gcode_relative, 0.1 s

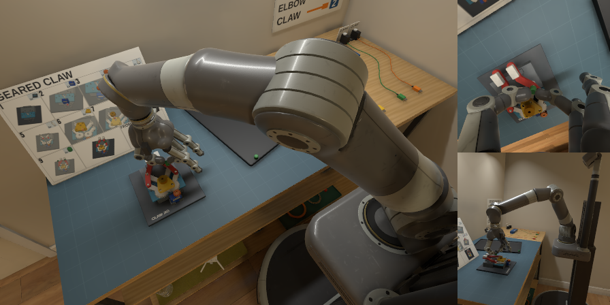R 518 386 874, -4 -6 -100, -49 -87 7, 6, tips 0 -17 158, 30 96 176, 0 12 160, -30 95 176. Base. Camera 53 415 1474, 53 -27 -80, -50 -87 -4

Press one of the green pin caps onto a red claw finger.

G91 G1 X0.0 Y0.2 Z-2.4 A0.0 B0.0 C0.0 S0.0
